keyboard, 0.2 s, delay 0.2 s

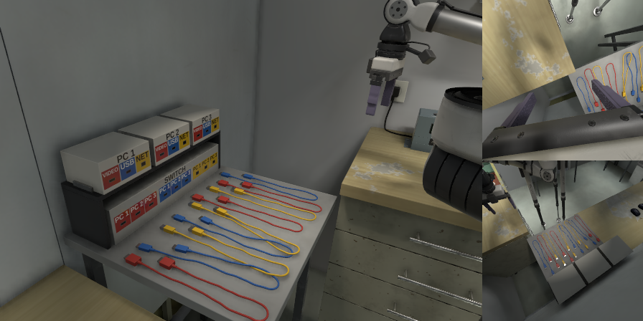R 360 211 802, -2 100 1, -63 0 -78, 108. Base. Camera 502, 1 43 90, 100 -3 0

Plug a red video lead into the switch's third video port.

> a42 f21 w5 i2 q1 j3 x62
